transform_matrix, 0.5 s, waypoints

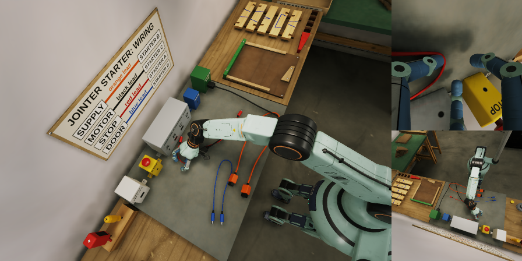R 673 158 30, 24 53 -81, 32 74 59, 42, tips 0 -29 146, 25 15 147, -25 15 147. Base. Camera 415 275 908, 29 -31 -91, -87 -48 -11
matrix: -0.916 0.322 0.240 0.673 0.402 0.744 0.534 0.158 -0.007 0.585 -0.811 0.030; gripper: 0.042; thumb: 0.000 -0.029 0.146; index: 0.025 0.015 0.147; middle: -0.025 0.015 0.147
base: 0.000 0.000 0.000

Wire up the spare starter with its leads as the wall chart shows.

matrix: -0.916 0.322 0.239 0.667 0.401 0.742 0.538 0.179 -0.004 0.589 -0.808 0.028; gripper: 0.044; thumb: 0.000 -0.032 0.147
